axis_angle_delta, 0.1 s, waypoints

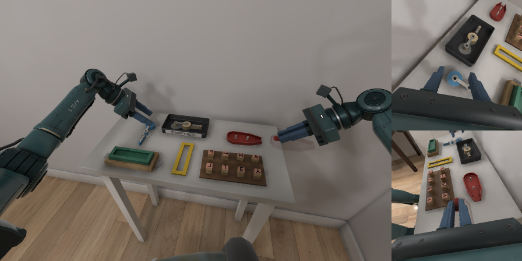R 543 -154 87, -2 79 -62, 100 3 0, 11. L 595 304 49, 27 -61 -75, -91 -41 1, 55. Base. Head 12 41. Camera 112 18 440, 74 16 -65, 21 -98 0

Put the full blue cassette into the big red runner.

right position: 0.1 0.0 0.0; rotation: 0.28 0.36 -0.89 0.4; gripper: 0.1
left position: 0.1 -0.4 -1.7; rotation: -0.98 0.05 0.17 0.3
base: 0.0 0.0 0.0
head: -0.5 0.0
